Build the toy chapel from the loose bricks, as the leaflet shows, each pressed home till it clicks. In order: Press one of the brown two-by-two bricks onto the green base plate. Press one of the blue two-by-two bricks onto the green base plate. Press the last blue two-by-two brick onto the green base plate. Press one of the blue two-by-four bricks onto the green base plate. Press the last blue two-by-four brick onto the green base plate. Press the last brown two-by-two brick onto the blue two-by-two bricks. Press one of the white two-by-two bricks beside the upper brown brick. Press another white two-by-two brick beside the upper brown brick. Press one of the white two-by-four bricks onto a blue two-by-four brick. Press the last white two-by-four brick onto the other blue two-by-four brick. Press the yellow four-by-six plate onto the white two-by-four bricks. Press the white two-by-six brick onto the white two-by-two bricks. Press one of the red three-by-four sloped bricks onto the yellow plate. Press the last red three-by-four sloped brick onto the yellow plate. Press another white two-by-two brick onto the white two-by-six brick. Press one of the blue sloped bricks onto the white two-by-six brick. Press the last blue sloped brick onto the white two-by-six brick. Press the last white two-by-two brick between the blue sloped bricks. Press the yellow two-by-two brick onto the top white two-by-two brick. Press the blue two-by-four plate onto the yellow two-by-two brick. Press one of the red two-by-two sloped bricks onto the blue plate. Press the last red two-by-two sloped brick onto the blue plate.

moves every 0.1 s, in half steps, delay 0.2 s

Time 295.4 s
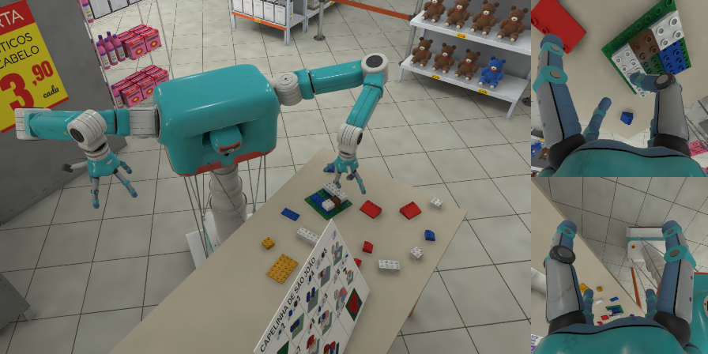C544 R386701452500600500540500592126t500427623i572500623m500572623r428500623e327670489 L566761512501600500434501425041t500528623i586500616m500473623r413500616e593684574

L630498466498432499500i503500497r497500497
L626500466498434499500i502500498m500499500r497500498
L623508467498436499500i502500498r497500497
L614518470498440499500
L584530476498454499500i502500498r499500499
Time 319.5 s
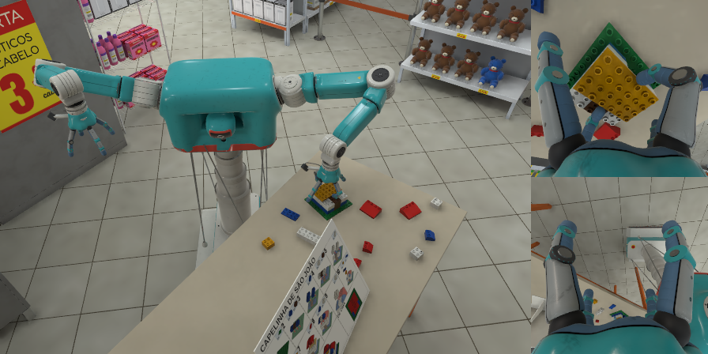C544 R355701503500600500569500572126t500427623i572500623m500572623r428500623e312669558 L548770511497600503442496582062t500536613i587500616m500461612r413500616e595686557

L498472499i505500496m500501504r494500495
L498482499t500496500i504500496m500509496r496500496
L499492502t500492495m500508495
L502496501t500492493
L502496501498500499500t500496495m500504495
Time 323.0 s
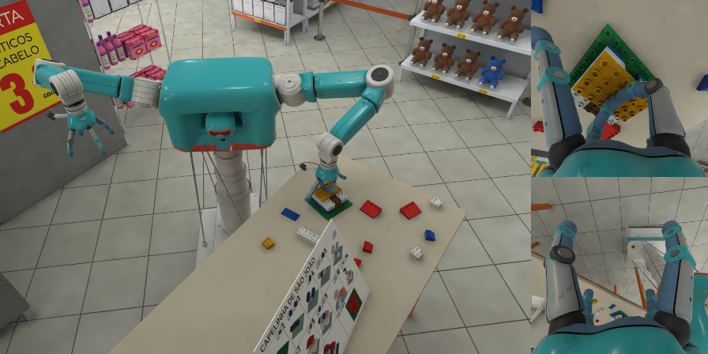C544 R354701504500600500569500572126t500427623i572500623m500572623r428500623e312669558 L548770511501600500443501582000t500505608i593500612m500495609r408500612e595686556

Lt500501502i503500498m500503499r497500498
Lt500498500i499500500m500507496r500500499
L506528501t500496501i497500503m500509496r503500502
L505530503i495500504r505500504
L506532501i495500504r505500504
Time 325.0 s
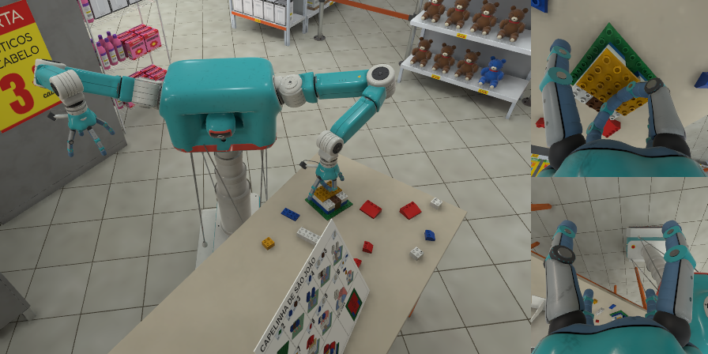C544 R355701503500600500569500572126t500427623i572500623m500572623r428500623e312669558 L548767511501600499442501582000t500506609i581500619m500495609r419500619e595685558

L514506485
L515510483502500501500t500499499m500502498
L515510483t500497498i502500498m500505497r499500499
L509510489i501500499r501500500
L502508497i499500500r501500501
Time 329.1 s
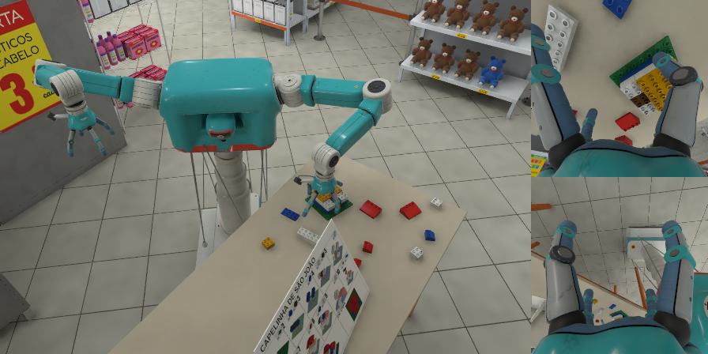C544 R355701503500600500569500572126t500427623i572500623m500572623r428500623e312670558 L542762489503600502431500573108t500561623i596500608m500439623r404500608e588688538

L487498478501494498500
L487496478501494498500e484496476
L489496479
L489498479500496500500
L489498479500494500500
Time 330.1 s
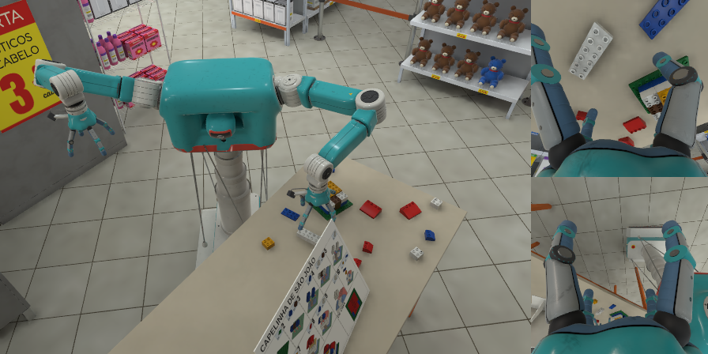C544 R355701503500600500569500572126t500427623i572500623m500572623r428500623e312670558 L536762477504600505424500565108t500561623i596500608m500439623r404500608e581690526

L487498478501496498500
L489498479500494500500
L488498481500494500500
L489498479500494500500
L489500479501496498500
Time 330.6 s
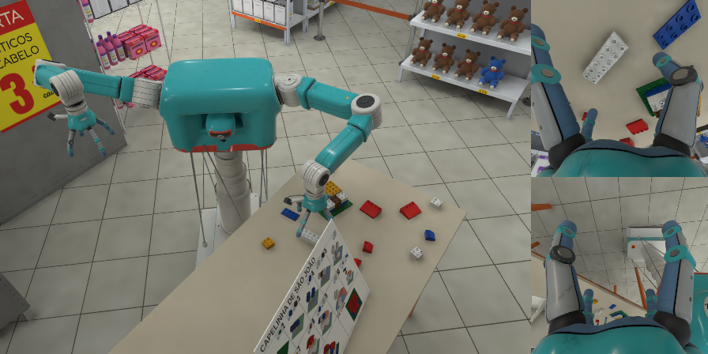C544 R355701503500600500569500572126t500427623i572500623m500572623r428500623e312670558 L533762471505600506421500561108t500561623i596500608m500439623r404500608e577691521

L491508480501496498500
L490520482500496500500
L492530486500496500500
L495532492
L498522499
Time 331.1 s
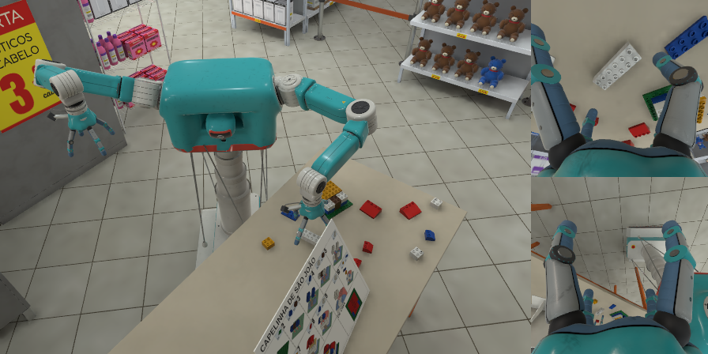C544 R355701503500600500569500572126t500427623i572500623m500572623r428500623e312670558 L530764465505600507418500558108t500561623i596500608m500439623r404500608e572693516

hold
hold
hold
L503506502
L505518503500502500500
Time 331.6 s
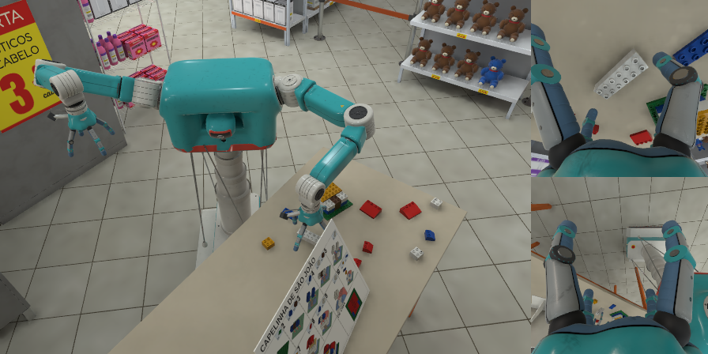C544 R355701503500600500569500572126t500427623i572500623m500572623r428500623e312670558 L530769464505600507418500557108t500561623i596500608m500439623r404500608e571696515

L505526503
L502530501500502500500
L499524502
L499518502t500494500m500504500
L499510502t500493500m500505500
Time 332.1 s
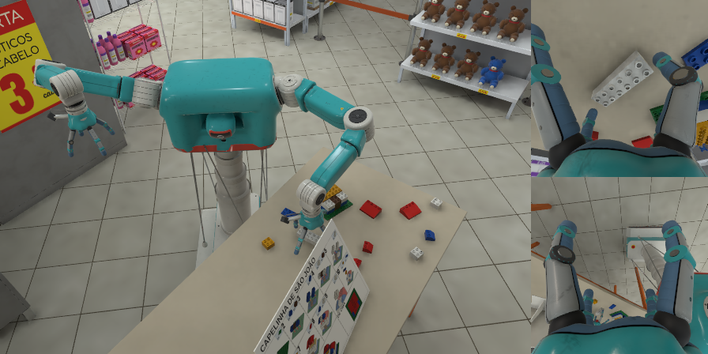C544 R355701503500600500569500572126t500427623i572500623m500572623r428500623e312670558 L530776464505600507419500558108t500561623i596500608m500439623r404500608e571699515

L499506502m500505500
Lt500498500m500505500
L502498501m500505500
Lt500499500m500505500
L502494501t500498500m500505500
L501482503500498500500t500501500m500502500
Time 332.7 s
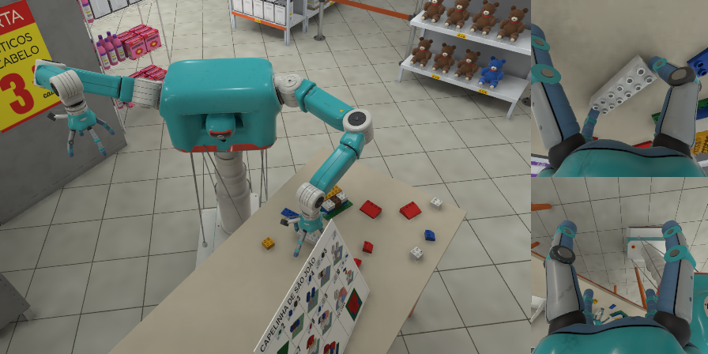C544 R355701503500600500569500572126t500427623i572500623m500572623r428500623e312670558 L530778465505600507419500558094t500555623i596500608m500447623r404500608e570701514

L503462507500494500500t500488500i498500502m500518499r501500501
L514432520500482500500t500476498i495500504m500535494r503500502
L523412535500466500500t500467494i495500504m500544487r504500504e534448537
L536412552499450502500i495500504r505500504e545444553
L545432565499438502500t500465493i495500504m500545486r505500504
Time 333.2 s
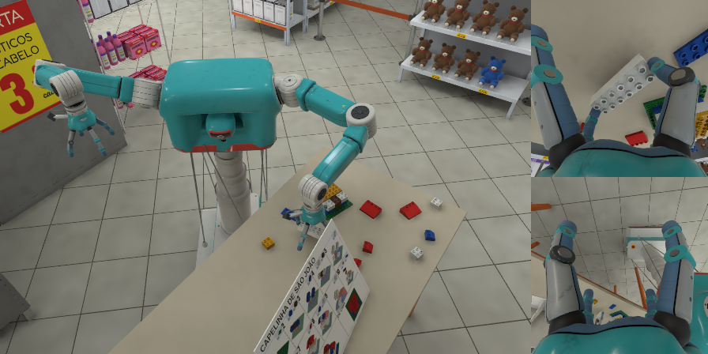C544 R355701503500600500569500572126t500427623i572500623m500572623r428500623e312670558 L532768467505600507414500550089t500553623i594500611m500450623r406500609e573697517

L549462569502432501500t500466493i495500504r505500504
L550482568502430501500i494500504r506500504
L551496570502430501500i494500504r506500504
L551498570500430500500i494500504r506500504
L549498567500434500500i494500503r506500503
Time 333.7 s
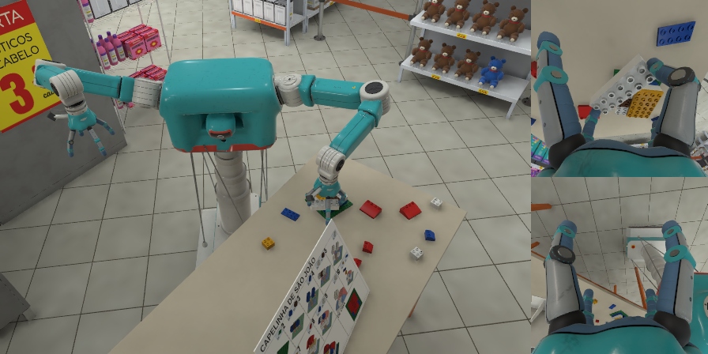C544 R355701503500600500569500572126t500427623i572500623m500572623r428500623e312670558 L544756484499600509400500493089t500552623i586500616m500450623r413500615e586686534

L544498559500440500500i495500503r506500503
L531500545500456500500i496500502r506500503
L520504529500472500500i496500502
L511508513
L502512504500496500500r503500502
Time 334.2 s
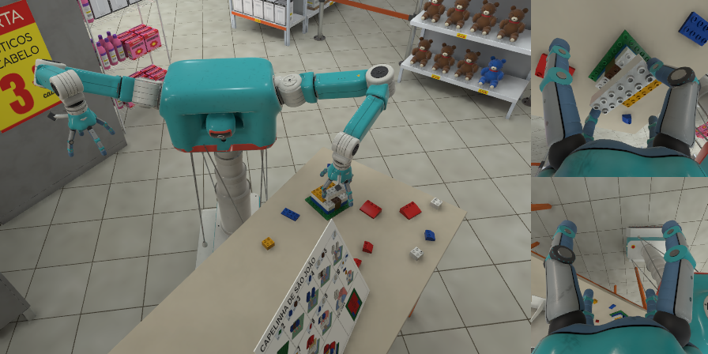C544 R355701503500600500569500572126t500427623i572500623m500572623r428500623e312670558 L555757499495600507416500445089t500552623i579500620m500450623r421500620e594683554

hold
L500502500
hold
hold
L502514501
L502530501
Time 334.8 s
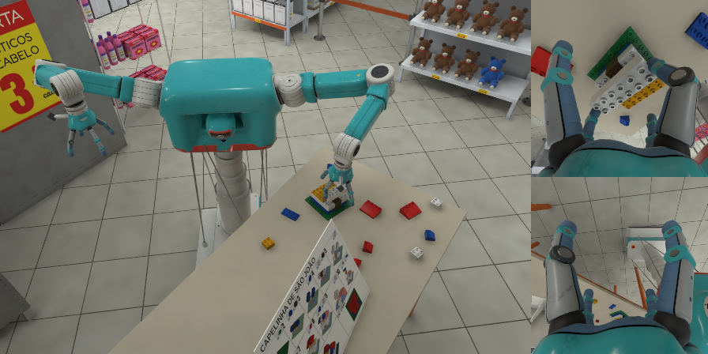C544 R355701503500600500569500572126t500427623i572500623m500572623r428500623e312670558 L555759500495600507419500442089t500552623i577500622m500450623r424500622e594684555

L502530501
L501520503
L499510502500500500500
L500506504
L499502502
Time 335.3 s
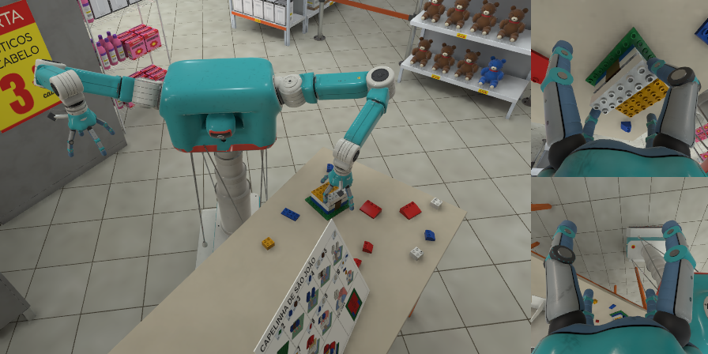C544 R355701503500600500569500572126t500427623i572500623m500572623r428500623e312670558 L556765500495600507419500442089t500552623i577500622m500450623r425500622e594686554

L497500501
L497502501
L501506503
L501510503
L502516504503500499500
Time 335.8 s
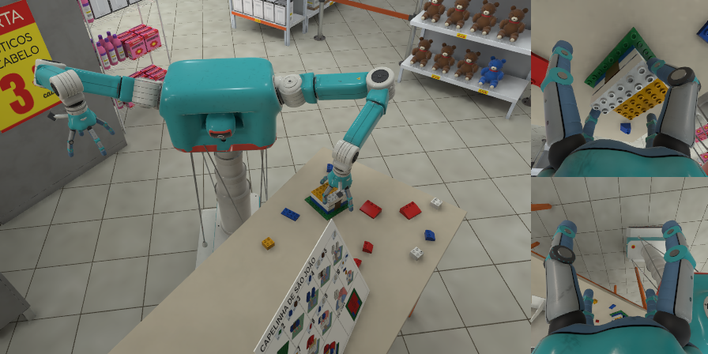C544 R355701503500600500569500572126t500427623i572500623m500572623r428500623e312670558 L555766500495600507419500442089t500552623i577500622m500450623r425500622e594686553

L502520504
L501522505
L501522505
hold
hold
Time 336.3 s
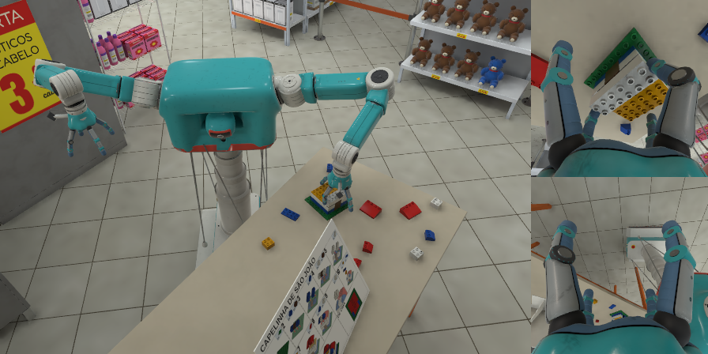C544 R354701504500600500569500572126t500427623i572500623m500572623r428500623e312669558 L555767500495600507419500442089t500552623i577500622m500450623r425500622e594686553

hold
L503520507
L503522507
L503524507e498504492
L503524507e496504488
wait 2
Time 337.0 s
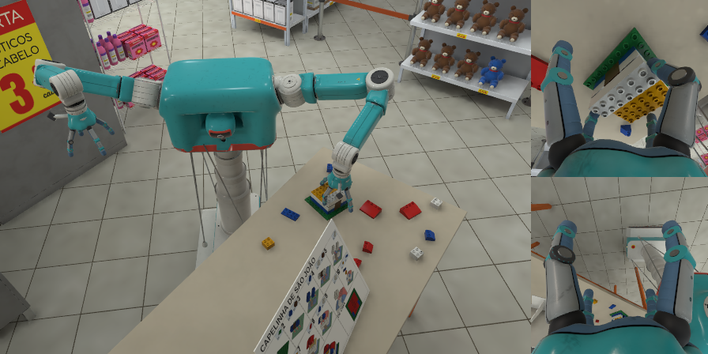C544 R354701504500600500569500572126t500427623i572500623m500572623r428500623e312670558 L555768501495600507419500442089t500552623i577500622m500450623r425500622e594686553

hold
L502510504t500483499m500525497
L501502503500500500500t500499500m500500501
L499498502t500501500m500499500
L499494502t500502500m500498500
L499492502t500503500m500497500
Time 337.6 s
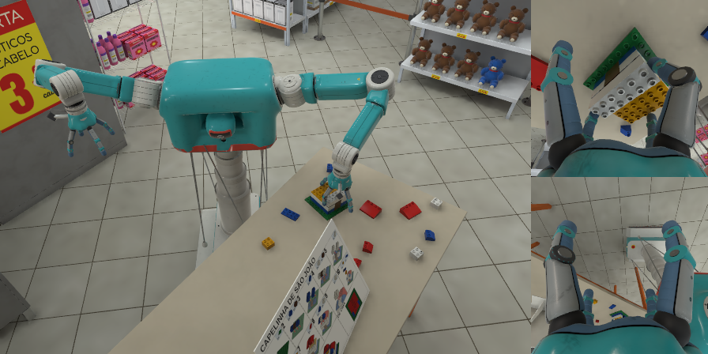C544 R355701503500600500569500572126t500427623i572500623m500572623r428500623e312670558 L555768501495600507419500442092t500554623i577500622m500449623r425500622e594686553

L500490500
L500478500
L502464501t500499500i509500495m500496500r491500495
L501468503t500499500i512500493r487500493
L499480502t500502500i518500487m500505500r480500487
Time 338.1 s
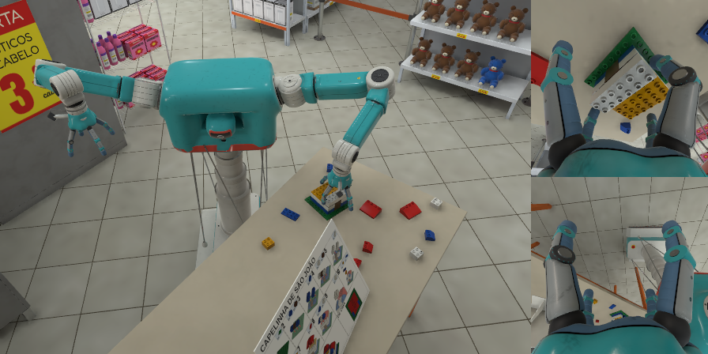C544 R355701503500600500569500572126t500427623i572500623m500572623r428500623e312670558 L555765500495600507419500442098t500557623i577500621m500446623r424500622e594685553

Lt500502500m500505500
Li509500493m500505500
L499498502498500499500m500505500
Lt500497500m500505500
L502498501498500499500t500494500m500505500
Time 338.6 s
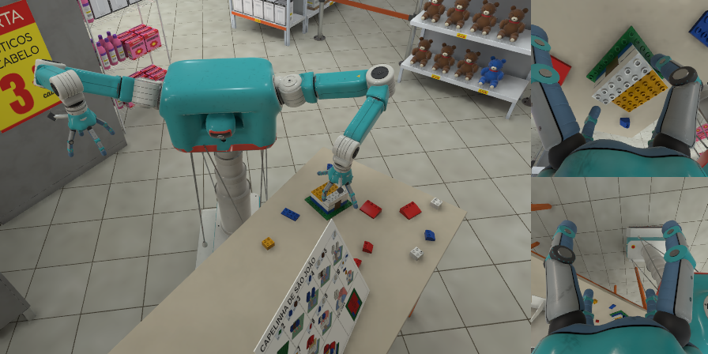C544 R355701503500600500569500572126t500427623i572500623m500572623r428500623e312670558 L555761501495600507419500442096t500558623i596500609m500448623r405500609e594684555

L502498501t500494500m500505500
Lt500495500m500505500
L499498502498500499500t500496500m500505499
Lt500496500m500505497
Lt500496500m500506496
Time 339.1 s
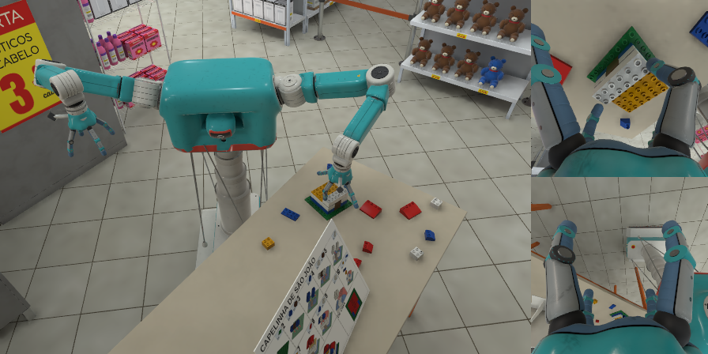C544 R355701503500600500569500572126t500427623i572500623m500572623r428500623e312670558 L555761501496600506419500442083t500552623i596500608m500455623r404500609e594684555

L500498500498500499500t500496500m500505495
Lt500496500m500505495
Lt500495500m500504495
L501498503t500495499m500505495
L501498503498500499500t500495497m500505495
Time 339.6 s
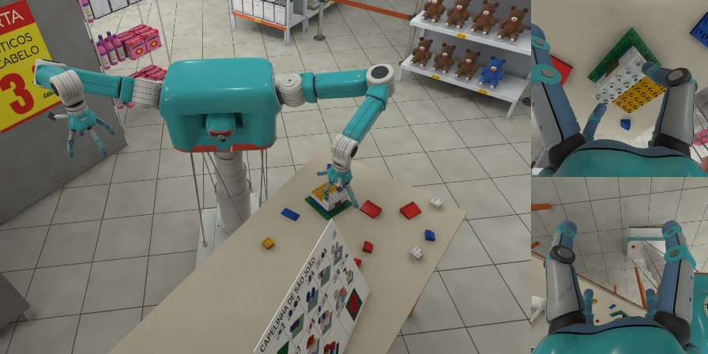C544 R355701503500600500569500572126t500427623i572500623m500572623r428500623e312670558 L555761501497600505418500442068t500545623i596500608m500464617r404500609e594684555

Lt500494495m500505497
L500498500498500499500t500495495m500505498
Lt500495495
L499498502498500499500t500495495m500505500
Lt500496495m500505500
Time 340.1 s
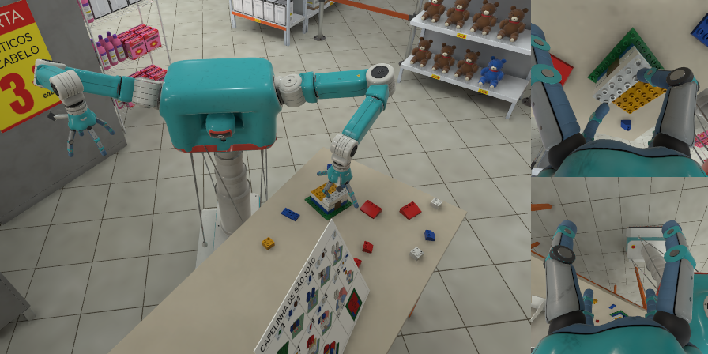C544 R355701503500600500569500572126t500427623i572500623m500572623r428500623e312670558 L555761501498600504419500442052t500537618i596500608m500471611r404500609e594684556

Lt500496496m500505500
Lt500496498m500505500
L500498500498500499500t500496499m500505500
Lt500496499m500505500
L501500503498500499500m500505500
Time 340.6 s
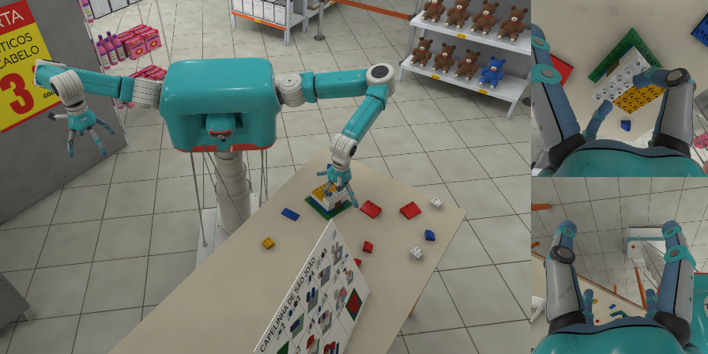C544 R355701503500600500569500572126t500427623i572500623m500572623r428500623e312670558 L555761501498600503419500442039t500530612i596500608m500478611r404500609e594684556

L501502503t500495500m500505500
L500502500498500499500t500494500m500505500
L500502500m500505500
L499502502t500495500m500505500
L501502503498500499500t500496500m500505500
